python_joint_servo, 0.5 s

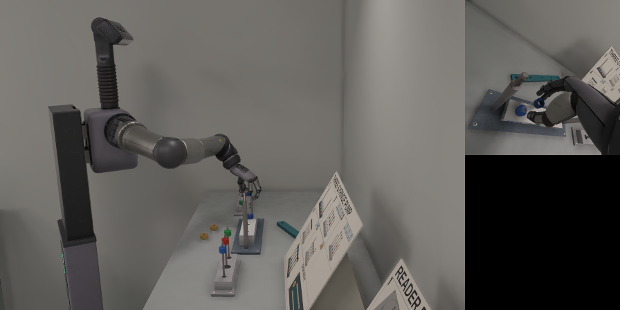R joints 66 81 104 126 -133 -86 105, 440 -301 124, 7 11 -99, 57 -82 -5, 33, tips 12 17 105, 20 62 105, 5 62 105, -9 34 55. Torso joints 803. Base. Camera -221 -1709 604, 39 90 -21, 91 -40 -4
arm.servo_j([1.153, 1.420, 1.823, 2.206, -2.326, -1.501, 1.837])
arm.gripper.move(0.033)
arm.move_thumb(0.012, 0.017, 0.105)
arm.move_index(0.020, 0.062, 0.105)
arm.move_middle(0.005, 0.062, 0.105)
arm.move_ring(-0.009, 0.034, 0.055)
torso.move(0.803)
base.move(0.000, 0.000, 0.000)

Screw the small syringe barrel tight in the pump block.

arm.servo_j([1.119, 1.633, 1.765, 2.216, -2.263, -0.952, 1.516])
arm.move_thumb(0.012, 0.016, 0.105)
arm.move_middle(0.005, 0.063, 0.105)
arm.move_ring(-0.009, 0.034, 0.056)
